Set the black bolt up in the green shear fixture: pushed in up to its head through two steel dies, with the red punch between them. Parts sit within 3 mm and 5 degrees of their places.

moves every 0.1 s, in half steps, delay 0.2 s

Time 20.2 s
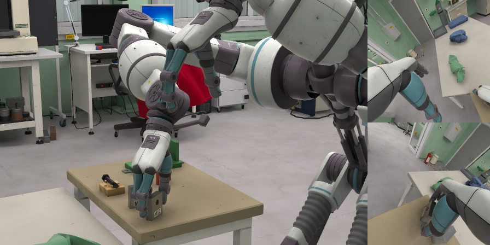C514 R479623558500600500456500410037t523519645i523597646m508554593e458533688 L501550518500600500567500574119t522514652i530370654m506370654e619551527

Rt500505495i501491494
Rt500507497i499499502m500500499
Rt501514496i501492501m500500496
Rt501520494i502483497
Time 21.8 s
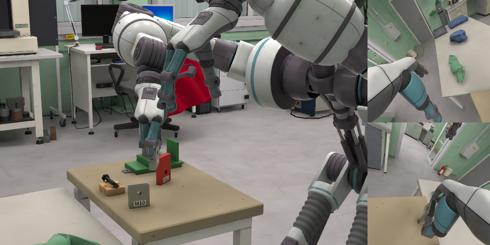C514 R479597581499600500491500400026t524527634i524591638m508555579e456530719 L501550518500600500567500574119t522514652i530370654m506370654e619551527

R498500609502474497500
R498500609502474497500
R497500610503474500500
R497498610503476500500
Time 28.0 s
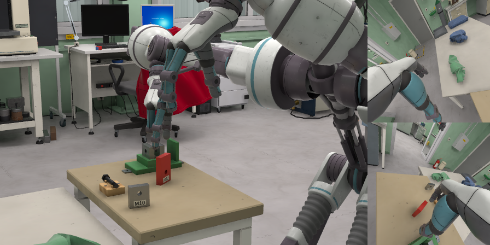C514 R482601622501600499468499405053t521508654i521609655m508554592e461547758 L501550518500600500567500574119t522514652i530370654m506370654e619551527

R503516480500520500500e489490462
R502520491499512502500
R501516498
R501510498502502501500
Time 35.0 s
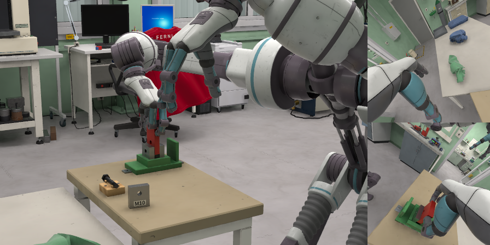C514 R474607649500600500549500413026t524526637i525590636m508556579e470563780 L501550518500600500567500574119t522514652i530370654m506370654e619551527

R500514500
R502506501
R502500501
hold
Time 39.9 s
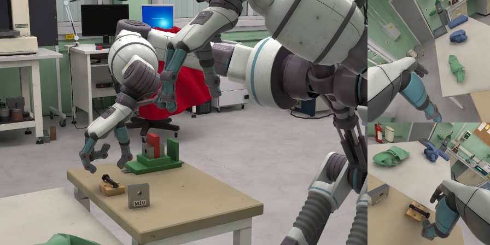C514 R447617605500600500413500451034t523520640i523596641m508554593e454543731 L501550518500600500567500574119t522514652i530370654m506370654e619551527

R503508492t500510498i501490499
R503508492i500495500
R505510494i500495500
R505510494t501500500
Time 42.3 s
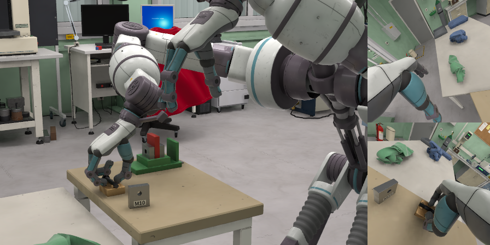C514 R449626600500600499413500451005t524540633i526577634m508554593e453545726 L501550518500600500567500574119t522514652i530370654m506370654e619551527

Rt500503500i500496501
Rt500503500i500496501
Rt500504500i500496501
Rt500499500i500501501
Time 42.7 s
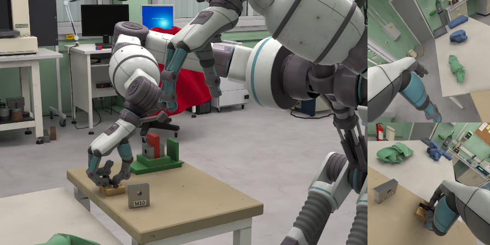C514 R449626600500600499413500451001t524542633i527572635m508554593e453545725 L501550518500600500567500574119t522514652i530370654m506370654e619551527

Rt500501499i500499500m500500499
Rt501503498i501498499m500499496
R499504502t501504498i501497499
R500494503t501504499i501496499m500500496e499506504
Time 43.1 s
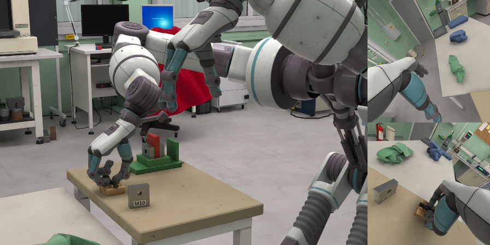C514 R449626600500600499413500451000t524543633i527571634m509554592e453545725 L501550518500600500567500574119t522514652i530370654m506370654e619551527

R502480504t500504499i500496499m500500496
R503466510m500500496
R504458515t500504498i500496498m500500496
R504460521i501495498m500500496
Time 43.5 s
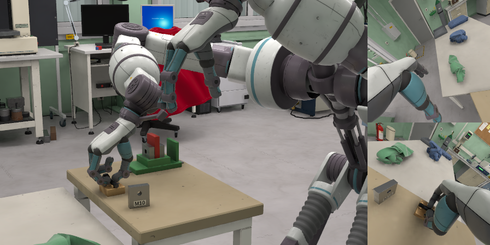C514 R449624601500600500413500450000t524544633i527570635m509554587e453545727 L501550518500600500567500574119t522514652i530370654m506370654e619551527

R503470522m500500496
R502482517t501504499m500500496
R501492508
R500496503m500501498
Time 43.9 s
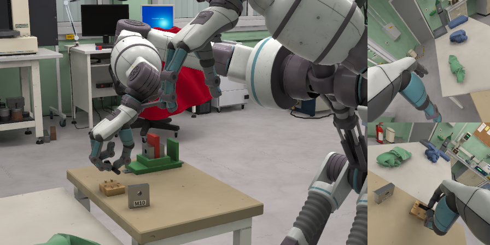C514 R450616606500600499413500450000t524544633i527570635m509554581e454543732 L501550518500600500567500574119t522514652i530370654m506370654e619551527

hold
hold
hold
R501500508500490500500
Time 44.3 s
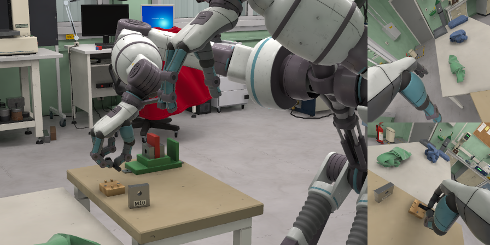C514 R450615606500600500413500451000t524544633i527570635m509555579e454542733 L501550518500600500567500574119t522514652i530370654m506370654e619551527

R504498515500480500500
R503498522500472500500
R505498526498468499500
R506500529500464497500
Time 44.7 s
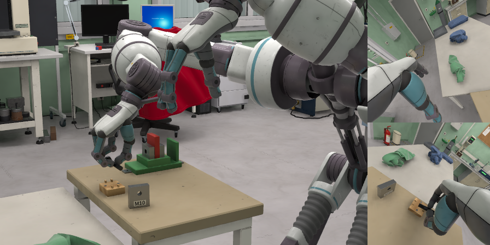C514 R451615609500600500420500440000t524544633i527570635m509555579e455544739 L501550518500600500567500574119t522514652i530370654m506370654e619551527

R506500529500462497500e512526561
R506498529498462499500e513530560
R504498531498462499500
R506498532500462497500
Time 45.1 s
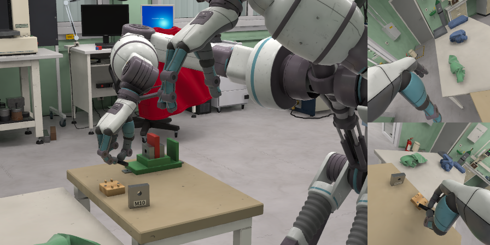C514 R452615615500600500439500421000t524544633i527570635m509555579e457549751 L501550518500600500567500574119t522514652i530370654m506370654e619551527

R506498532500460497500
R507498530500460497500
R506498529500462497500
R504500531500462497500
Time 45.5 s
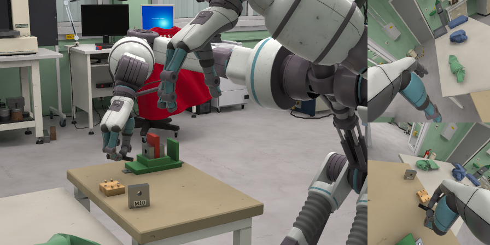C514 R454615621501600500464500407000t524544633i527570635m509555579e461553761 L501550518500600500567500574119t522514652i530370654m506370654e619551527

R504500531500460497500
R504498531501460498500
R506496529501462498500
R506498529501462498500
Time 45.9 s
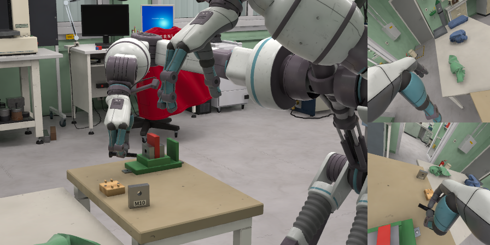C514 R455614628502600500493500400000t524544633i527570635m509555579e463556767 L501550518500600500567500574119t522514652i530370654m506370654e619551527

R506500529502460497500
R507502528502460497500
R505504526502462497500
R504508521501464498500
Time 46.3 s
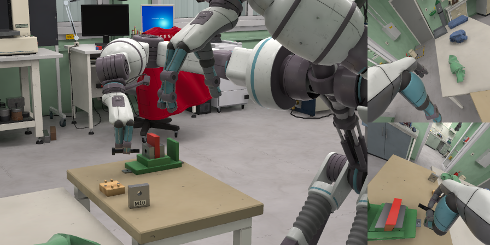C514 R456614635502600501524500403000t524544633i527570635m509555579e464558769 L501550518500600500567500574119t522514652i530370654m506370654e619551527

R504512515501468498500e493510490
R503516510502478497500e494506491
R500520507502486497500
R500514503
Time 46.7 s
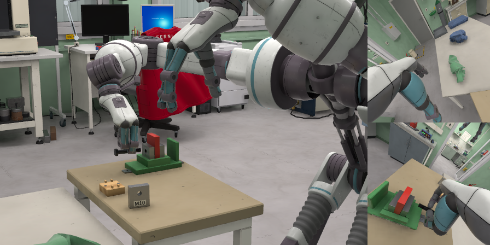C514 R457617638503600502542500409000t524544633i527570635m509555579e464559768 L501550518500600500567500574119t522514652i530370654m506370654e619551527

R502508501500496500500
R500502500
hold
hold
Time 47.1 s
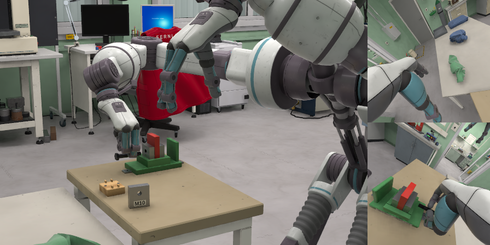C514 R457619638503600502546500411000t524544633i527570635m509555579e463559768 L501550518500600500567500574119t522514652i530370654m506370654e619551527

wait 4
R503498502
R506498505501500498500
R506498505501498498500
R506498505501498498500
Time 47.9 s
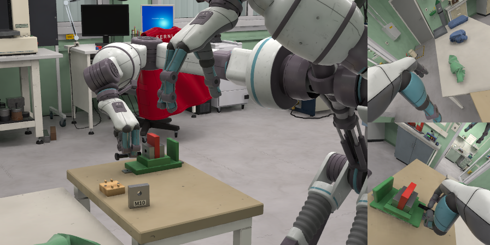C514 R458619639504600502546500411000t524544633i527570635m509555579e463559768 L501550518500600500567500574119t522514652i530370654m506370654e619551527

R506498505501498498500
R507498508
R508498506501498498500
R508500506
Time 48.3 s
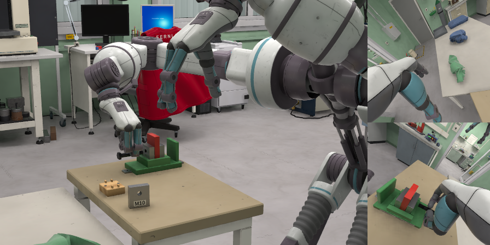C514 R459618640505600503547500412000t524544633i527570635m509555579e464559769 L501550518500600500567500574119t522514652i530370654m506370654e619551527

R506500505
R506500505
R509498504
R511500506
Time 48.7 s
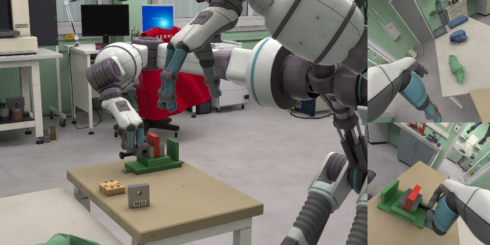C514 R461618641505600503548500412000t524544633i527570635m509555579e464560770 L501550518500600500567500574119t522514652i530370654m506370654e619551527

R512500507
R516500509
R516500509
R514500508
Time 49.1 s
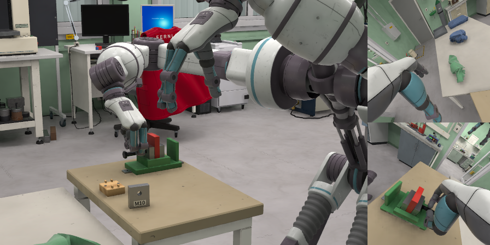C514 R464618642505600503548500412000t524544633i527570635m509555579e465561771 L501550518500600500567500574119t522514652i530370654m506370654e619551527

R510500507
R506500505
hold
hold
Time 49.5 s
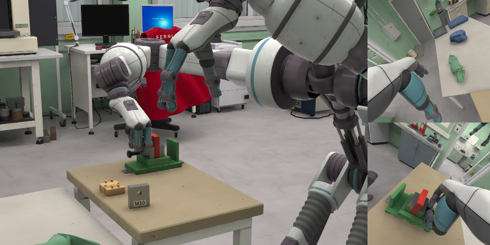C514 R466618644505600503548500412000t524544633i527570635m509555579e466561773 L501550518500600500567500574119t522514652i530370654m506370654e619551527

hold
R500498500t500502499i500497498
Rt501500500i500499500
R500498500t500499500i500501500
Rt500499500
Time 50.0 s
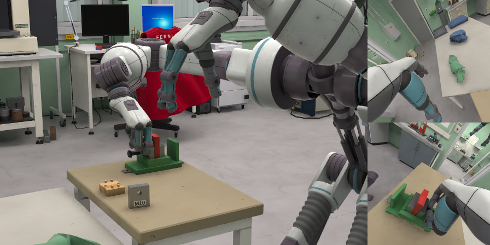C514 R466618644505600503548500412000t525544633i527570636m509555579e466561773 L501550518500600500567500574119t522514652i530370654m506370654e619551527

Rt500499500i500502500
Rt500497500i500505500m500499504
Rt500494500i499508500m500500507
R497500498t500491500i499510500m500499509
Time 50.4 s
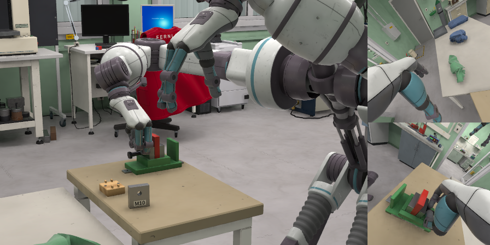C514 R466618644505600503548500412002t524541633i527574636m509554581e466561773 L501550518500600500567500574119t522514652i530370654m506370654e619551527

R483502490t499489500i498510500m500500508
R469504482t500493500m500500506
R460504477t500497500m500501504
R457504480
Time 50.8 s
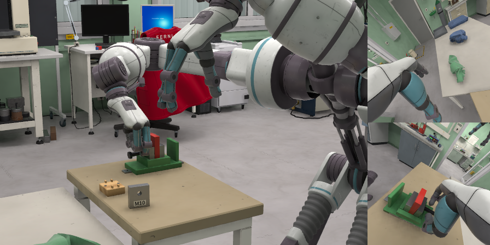C514 R462618642505600503548500412018t524531633i525584636m509554591e465560771 L501550518500600500567500574119t522514652i530370654m506370654e619551527

R459506492
R462508504
R472508514
R484508521
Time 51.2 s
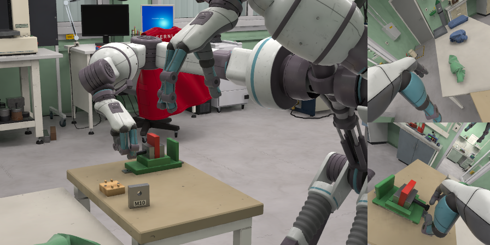C514 R454620640505600503548500412019t524531633i525585636m509555593e463559767 L501550518500600500567500574119t522514652i530370654m506370654e619551527

R499506522
R511502518
R518500516
R522498514
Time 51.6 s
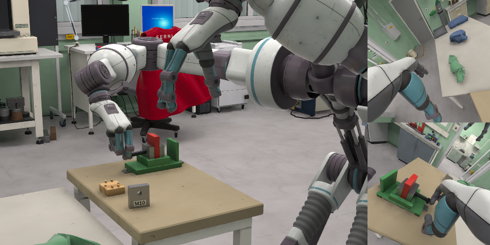C514 R453621644505600503547500412019t524531633i525585636m509555593e465560770 L501550518500600500567500574119t522514652i530370654m506370654e619551527

R525498514
R525498514
R522498514i500501499
R522498514
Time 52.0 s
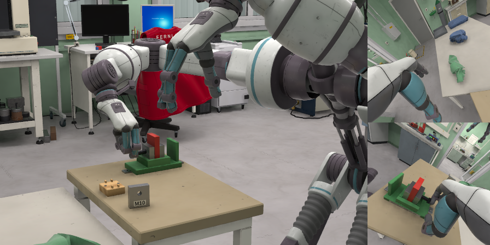C514 R458621647505600503548500412019t524531633i525585636m509555593e467562774 L501550518500600500567500574119t522514652i530370654m506370654e619551527

R519500512
R514500508
R509500504i500499500
R506500505
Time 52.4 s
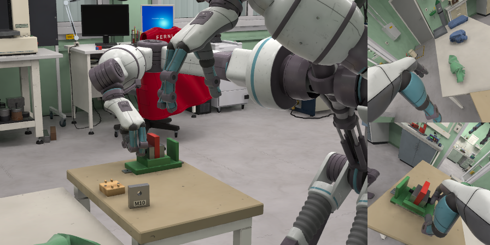C514 R462620649505600503547500412019t524531633i525586635m509555593e468563777 L501550518500600500567500574119t522514652i530370654m506370654e619551527

R505500504
R503500502i500500501
hold
hold
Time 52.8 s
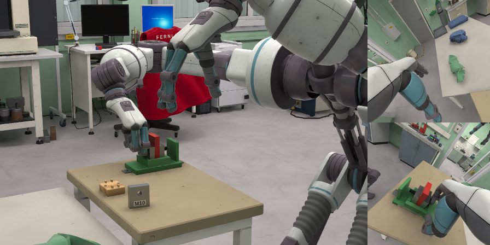C514 R462620650505600503547500412019t524531633i525586635m509555593e469564778 L501550518500600500567500574119t522514652i530370654m506370654e619551527

R486490492
R472478484
R466462479e484488475
R470446480
R476432485
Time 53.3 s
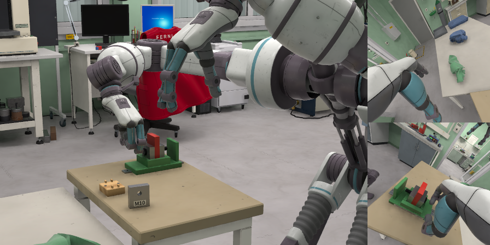C514 R457614647505600503547500412019t524531633i525586636m509555593e467562775 L501550518500600500567500574119t522514652i530370654m506370654e619551527

R483422490
R489432494
R492448494
R495470496
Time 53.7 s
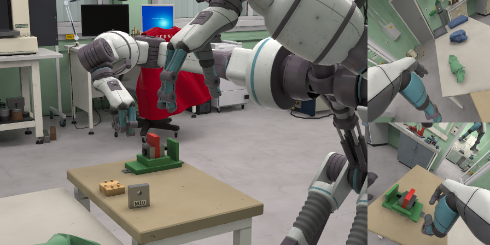C514 R454600645505600503547500412019t524531633i525586636m509555593e465558771 L501550518500600500567500574119t522514652i530370654m506370654e619551527

R497486498
hold
R499498502
hold
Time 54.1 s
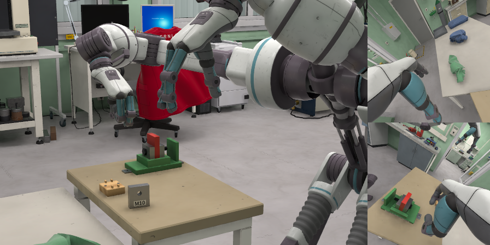C514 R453597644505600503548500412019t524531633i525586636m509555593e465556770 L501550518500600500567500574119t522514652i530370654m506370654e619551527

hold
hold
hold
hold
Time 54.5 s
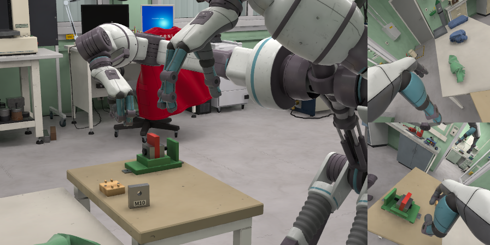C514 R453597644505600503548500412019t524531633i525586636m509555593e465556770 L501550518500600500567500574119t522514652i530370654m506370654e619551527

hold
hold
hold
hold
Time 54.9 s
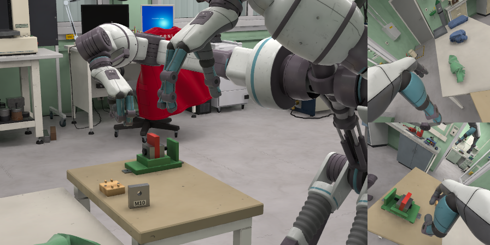C514 R453597644505600503548500412019t524531633i525586636m509555593e465556770 L501550518500600500567500574119t522514652i530370654m506370654e619551527

hold
hold
hold
hold
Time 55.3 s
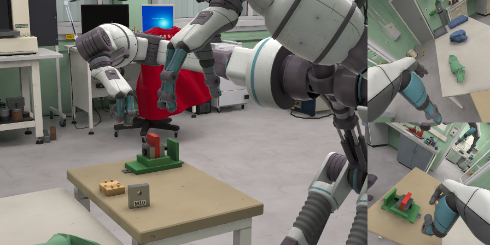C514 R453597644505600503548500412019t524531633i525586636m509555593e465556770 L501550518500600500567500574119t522514652i530370654m506370654e619551527

done
